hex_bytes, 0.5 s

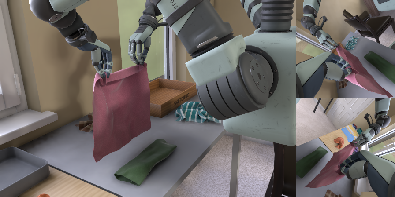R -28 183 905, -4 100 -3, -58 -4 -81, 0, tips 13 40 101, 18 47 104, 3 49 104, -10 44 102. L -132 184 747, 4 100 4, -54 5 -84, 0, tips 14 -39 102, 18 -49 105, 3 -48 104, -11 -45 102. Base. Camera 1223, -1 33 94, 100 4 0

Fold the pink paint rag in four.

80B7FB806800800800FFF80080080080080080080080080080080080080C802804800800800FF1800800800800800800800800800800800800800800800
